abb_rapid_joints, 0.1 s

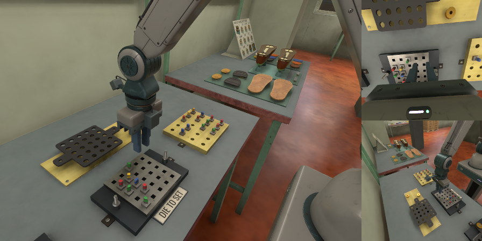R joints -6 32 4 112 -4 35 8, 522 79 89, 0 0 -100, 10 -100 0, 22. Torso joints 545. Base. Camera 209 360 448, 48 -69 -55, -78 -62 9
MoveAbsJ [-6.2,32.4,4.4,112.4,-4.2,35.2,7.8], vmax, fine, tool0;
g_MoveTo 21.9;
Set_torso [544.9];
Set_base [0.0,0.0,0.0];

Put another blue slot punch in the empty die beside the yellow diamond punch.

MoveAbsJ [0.6,32.0,4.4,113.5,-4.2,34.6,1.2], vmax, fine, tool0;
Set_base [-0.1,0.0,0.0];
